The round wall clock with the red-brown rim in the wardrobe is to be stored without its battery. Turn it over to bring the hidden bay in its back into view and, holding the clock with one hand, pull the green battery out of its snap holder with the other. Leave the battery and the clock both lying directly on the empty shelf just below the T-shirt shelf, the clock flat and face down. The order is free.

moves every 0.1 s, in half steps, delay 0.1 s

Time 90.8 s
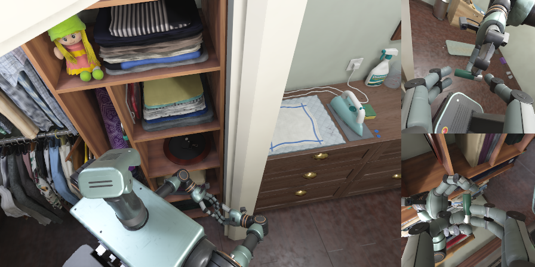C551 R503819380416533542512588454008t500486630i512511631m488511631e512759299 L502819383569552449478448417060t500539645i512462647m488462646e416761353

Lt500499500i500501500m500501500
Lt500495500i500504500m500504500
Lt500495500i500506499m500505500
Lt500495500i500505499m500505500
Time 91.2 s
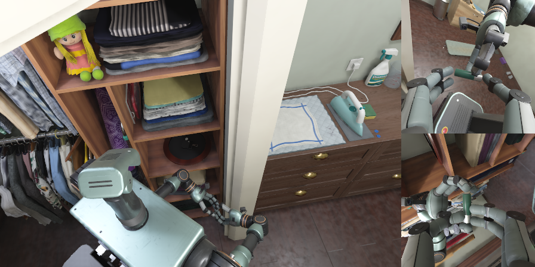C551 R503819380416533542512588454008t500486630i512511631m488511631e512759299 L501819383569552449478448417052t500535645i512466647m488466647e416761353

Lt500495500i500505500m500505500
Lt500501500i500500501m500505500
Lt500497500i500502500m500502500
Lt500493498i500505498m500503499
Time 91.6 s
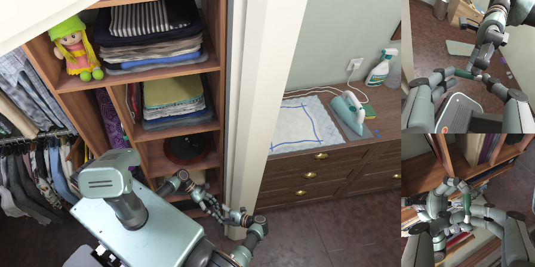C551 R503819380416533542512588454008t500486630i512511631m488511631e512759299 L501819383569552449478448417045t500533646i512469647m488472647e416761353

Lt500489498i500508498m500505499
hold
Lt500489498i500509499m500505499
Li500510498
hold
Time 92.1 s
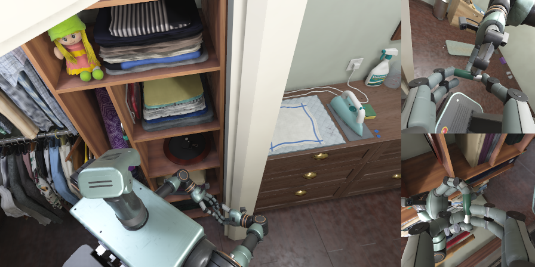C551 R503819380416533542512588454008t500486630i512511631m488511631e513759299 L501819382568552449478448417041t500531645i512469647m488477645e416761353

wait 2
Rt500505497i500495497m500497498
Rt500499500i500499500m500499500
Rt500498500i500502500m500502500
Rt500497500i500503500m500503500
Rt500496500i500505500m500505500
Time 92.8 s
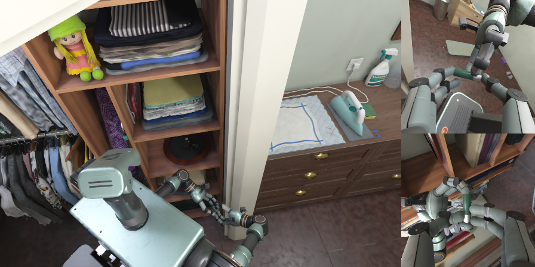C551 R502819380416533542512588454009t500485630i512511631m488512631e512759299 L501819383569552449478448417040t500530645i512469647m488478645e416761353

Rt500493500i500509500m500509500
Rt500491501i500511500m500511500
hold
Rt500496500
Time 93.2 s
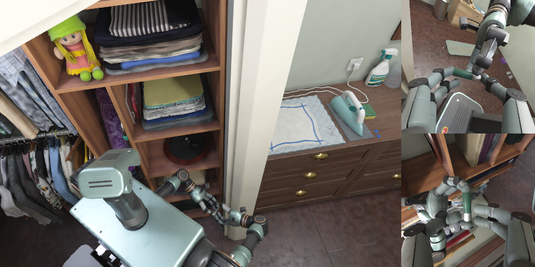C551 R502819380416533542512588454023t500479630i512519631m488519631e512759299 L501819383569552449478448417039t500530645i512468647m488478645e416761353

hold
hold
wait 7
R508494494
R523488487
